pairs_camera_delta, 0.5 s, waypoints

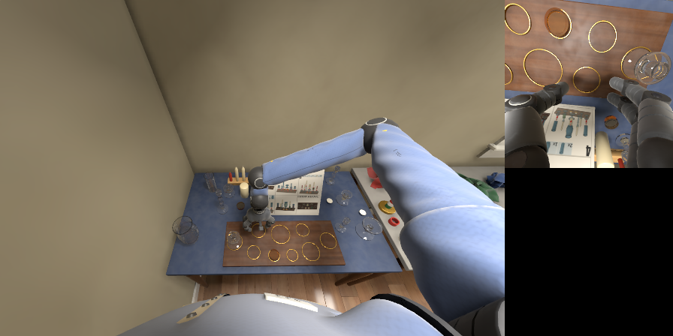R 30 303 881, 1 68 74, -100 4 -3, 70, tips 0 -47 176, 15 45 178, -15 46 178. Base. Camera 985, 0 -68 -74

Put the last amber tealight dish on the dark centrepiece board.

position x=-65 y=-64 z=+69 rotation rx=-0.3 ry=+23.5 rz=+25.4 grip=+1 thumb thumb_x=+0 thumb_y=+0 thumb_z=+0 index index_x=+0 index_y=+0 index_z=+0 middle middle_x=+0 middle_y=+0 middle_z=+0 | base forward=+0 left=+0 turn_left=+0.0
